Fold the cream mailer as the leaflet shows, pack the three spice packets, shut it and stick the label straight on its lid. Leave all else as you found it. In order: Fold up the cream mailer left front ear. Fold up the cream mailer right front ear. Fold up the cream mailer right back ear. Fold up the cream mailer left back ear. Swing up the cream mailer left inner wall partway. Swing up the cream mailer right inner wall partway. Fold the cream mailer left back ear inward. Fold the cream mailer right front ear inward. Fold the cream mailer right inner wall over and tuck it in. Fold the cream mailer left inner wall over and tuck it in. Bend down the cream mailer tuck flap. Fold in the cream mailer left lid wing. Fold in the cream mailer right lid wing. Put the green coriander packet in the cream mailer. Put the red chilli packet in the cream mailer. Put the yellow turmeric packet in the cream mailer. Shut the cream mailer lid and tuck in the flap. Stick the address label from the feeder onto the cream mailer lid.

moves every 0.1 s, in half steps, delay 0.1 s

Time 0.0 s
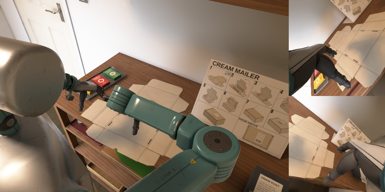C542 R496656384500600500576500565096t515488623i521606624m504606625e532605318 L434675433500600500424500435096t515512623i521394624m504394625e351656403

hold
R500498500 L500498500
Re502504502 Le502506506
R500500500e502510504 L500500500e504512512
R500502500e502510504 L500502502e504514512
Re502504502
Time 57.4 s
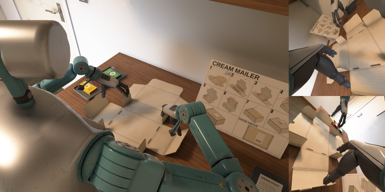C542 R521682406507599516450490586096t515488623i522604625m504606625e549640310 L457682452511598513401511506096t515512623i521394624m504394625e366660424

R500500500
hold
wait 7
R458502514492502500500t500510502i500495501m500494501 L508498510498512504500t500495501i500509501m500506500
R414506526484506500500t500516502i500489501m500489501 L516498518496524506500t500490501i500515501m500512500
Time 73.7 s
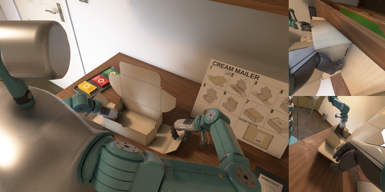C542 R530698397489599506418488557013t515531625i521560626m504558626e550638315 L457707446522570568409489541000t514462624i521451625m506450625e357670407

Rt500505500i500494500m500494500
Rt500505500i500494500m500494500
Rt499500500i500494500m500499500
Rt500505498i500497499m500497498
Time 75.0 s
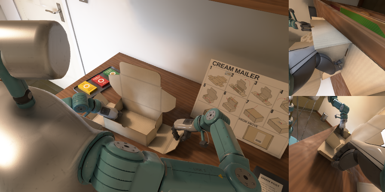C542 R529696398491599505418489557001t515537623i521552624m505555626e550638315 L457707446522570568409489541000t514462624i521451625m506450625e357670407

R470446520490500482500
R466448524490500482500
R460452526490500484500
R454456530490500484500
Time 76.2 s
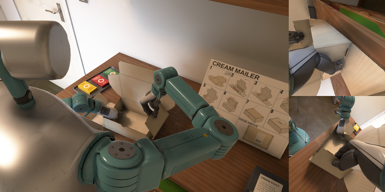C542 R500677415527595484422531555000t515540623i521552625m505554626e542629351 L457707446522570568409489541000t514462624i521451624m506450624e357670407

R484492506502504504500t500502499i500498499m500498499 L494520504
R526470478514508522500t500499500i500501500m500501500
R552460462520510532500t500499500
R554458460522510532500t501499500i500502500m500502500
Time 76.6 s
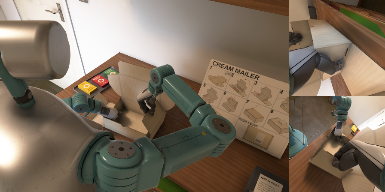C542 R500674414519597488422522559001t514538623i521554625m504555626e544629348 L457707446522570568409489540000t514463624i521451624m506450624e357670407

R552458464522510532500t501498500i500503500m500502500
R552464464518510530500t500494500i500508500m500508499
R550482464510512520500t500487501i500513500m500513499
R544500468504514508500t500482502i500517501m500517500
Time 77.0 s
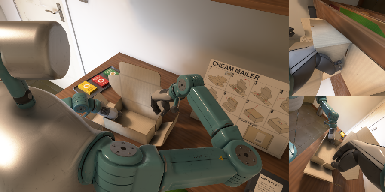C542 R512666405496600502426495567015t515532623i521561625m504563625e553629323 L457707446522570568409489540000t514463624i521451624m506450624e357670407

R526506482500510500500t500479501i500519501m500517500
Rt500483500i500516500m500515500
Rt500491500i500510500
R500502504
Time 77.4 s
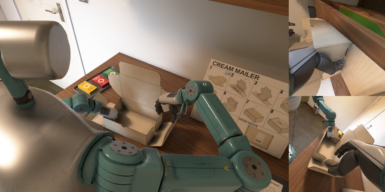C542 R515666403496600503429495570056t515511624i521582625m504582625e554628318 L457707446522570568409489540000t514463624i521451624m506450624e357670407

hold
hold
R518506488500508502500e504488476
R540512472498518502500
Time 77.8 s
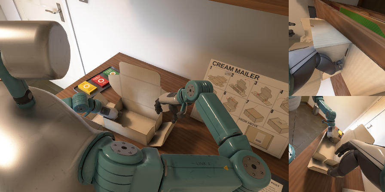C542 R515666403496600503429495570058t515510624i521583626m504583625e554629318 L457707446522570568409489540000t514463624i521451624m506450624e357670407

R562524456498526500500
R572534450498528500500
R556546462500520500500
R532552480500512500500
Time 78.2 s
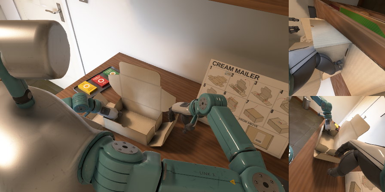C542 R529673392496600503444495583058t515510624i521583626m504583625e554625302 L457707446522570568409489540000t514463624i521451624m506450624e357670407

R518556490
R512552494500502500500
R500536504502496502500
R486518514504488504500
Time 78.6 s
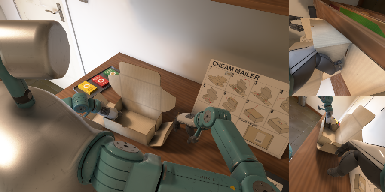C542 R531683391495600504445494583058t515510624i521583626m504583625e553627301 L457707446522570568409489540000t514463624i521451624m506450624e357670407

R480510520504482506500
R478508522504480506500
R480506522506480506500
R480502524506480506500
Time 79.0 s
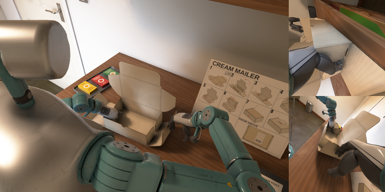C542 R527685395490599506434489575058t515510624i521583626m504583625e553631306 L457707446522570568409489540000t514463624i521451624m506450624e357670407

R480502524506482506500
R480500526508482506500
R476500534510476510500
R470498542512472512500
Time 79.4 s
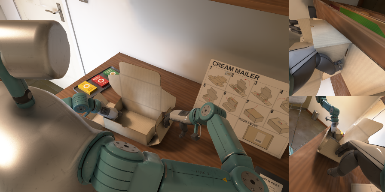C542 R522685401483598510425481563058t515510624i521583626m504583625e551636313 L457707446522570568409489540000t514463624i521451624m506450624e357670407

R464494546510478508500e490518554
R460492546506486504500m499500500e490510550
R456494544e490508546
R456498544502498500500
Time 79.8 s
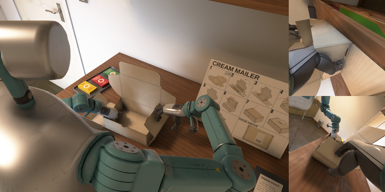C542 R514683410478597513419474552057t515510624i521582626m504583625e549639324 L457707446522570568409489540000t514463624i521451624m506450624e357670407

R458504540i500501500
R464510536m501500500
R468518530i500502500
R472526524
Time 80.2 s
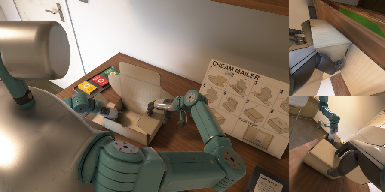C542 R507685417478597513419474552057t515510624i521583626m504583625e546641330 L457707446522570568409489540000t514463624i521451624m506450624e357670407

R478530518
R484530514i500499500
R492528510498496496500
R498526506498494492500t500502500i500498500m499499501
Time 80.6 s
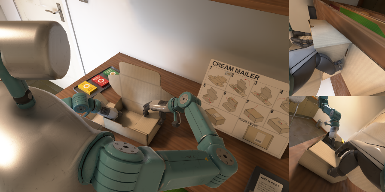C542 R502691420478597513418475552058t515510624i521583626m505583625e543644335 L457707446522570568409489540000t514463624i521451624m506450624e357670407

R498524504498496488500t501505500i500498500m500499500
R498522500500498484500t501512499i500493500m500496500
R500520500500500482500t501510499
R500518498500500482500t500506500i500496500m500496500
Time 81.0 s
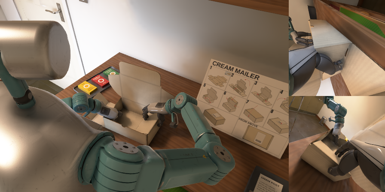C542 R502695420488599512415484550048t515517624i521579626m504580625e542644336 L457707446522570568409489540000t514463624i521451624m506450624e357670407

R500518500502500484500t500504500i500495500m500496500
R502518498502500486500t500504500m500496500
R502518498502502486500t500505499i500495499e504492500
R502516498502502484500t500505499i500496499m500497499
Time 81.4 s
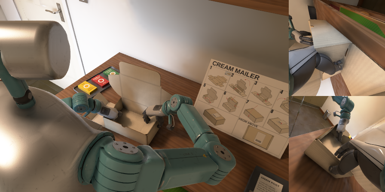C542 R503699420499599513414493550039t515521624i521575625m504576625e543643336 L457707446522570568409489540000t514463624i521451624m506450624e357670407

R502514498504502486500t500505499i500496499m500497499
R504512498504500490500m500497500
R504512498504500492500
R504512498506502492500t500502500i500498500m500498500
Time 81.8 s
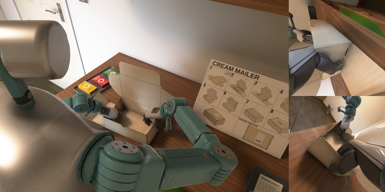C542 R504701419508598516414498551032t515525623i521572624m504573625e544643335 L457707446522570568409489540000t514463624i521451624m506450624e357670407

R506512496506502492500t500502500i500497500
R506510496508500494500t500502500m500498500
R508508496508500494500t500502500
R508508496506500494500
